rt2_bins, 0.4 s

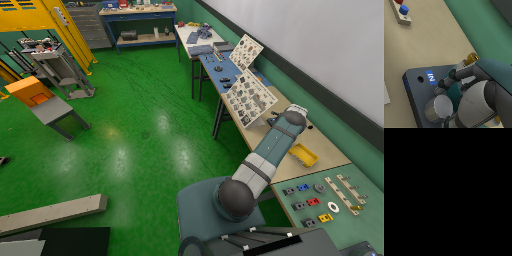R 492 -619 50, 0 1 -100, 55 -84 -1, 9, tips -2 30 124, 33 63 125, 6 44 73. Base. Camera 13 158 818, 59 -12 -80, -20 -98 0

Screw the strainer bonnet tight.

0 128 128 128 128 128 128 255 134 129 127 124 127 127 128 128 128 128 128 128
